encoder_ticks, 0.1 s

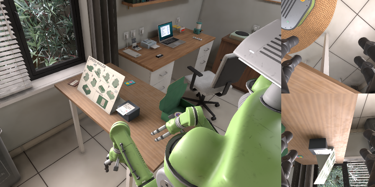R joints -23 -38 44 129 121 129 60, 391 -120 209, 54 0 -84, 0 100 0, 116, tips 19 -66 147, 18 66 147, -18 66 147, -18 -65 147. L joints -8 -40 81 70 120 147 -12, 402 158 125, -1 2 -100, 77 64 0, 98, tips 19 57 147, 18 -56 147, -18 -56 146, -18 57 147. Torso joints 715. Base. Camera 4 452 953, 57 -56 -60, -66 -75 7
1781,1610,2545,3514,3420,3521,2735,116,19,-66,147,18,66,147,-18,66,147,-18,-65,147,1959,1598,2970,2844,3408,3723,1908,98,19,57,147,18,-56,147,-18,-56,146,-18,57,147,715,0,0,2048

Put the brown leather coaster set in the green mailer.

1785,1610,2544,3515,3423,3520,2733,115,19,-66,147,18,66,147,-18,66,147,-18,-66,147,1956,1599,2970,2843,3406,3724,1909,98,19,57,147,18,-57,147,-18,-57,146,-18,57,146,715,2,27,2045
